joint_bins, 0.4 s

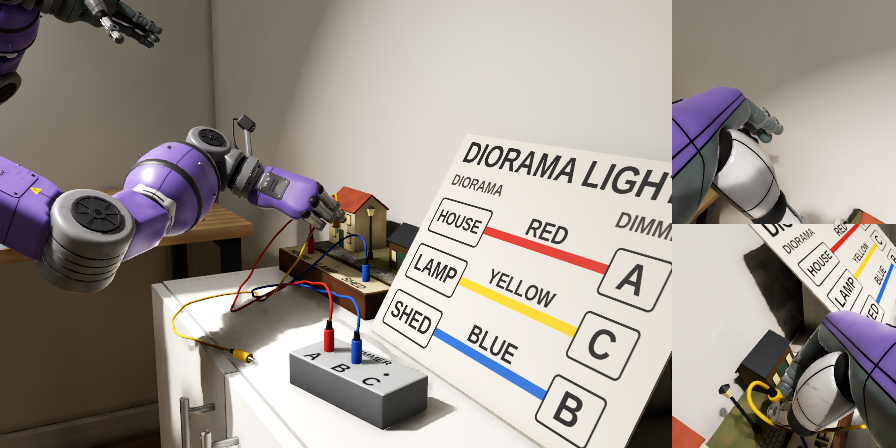R joints 84 28 -51 90 -5 -87 136, 716 -211 926, 80 14 -58, 18 -98 1, 0, tips 15 36 124, 16 57 125, 7 45 63, -10 43 56. L joints 121 50 -45 131 54 -101 119, 517 139 1211, 59 -54 -60, -74 -66 -13, 96, tips 15 12 123, 21 -106 124, 4 -106 125, -13 -107 122. Torso joints 355. Base. Camera 163 -1159 1159, 49 84 -22, 86 -51 0

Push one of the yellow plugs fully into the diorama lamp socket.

126 120 126 112 121 138 133 0 128 128 128 128 128 128 128 128 128 128 128 128 128 128 128 128 128 128 128 255 128 128 128 128 128 128 128 128 128 128 128 128 128 128 128 128
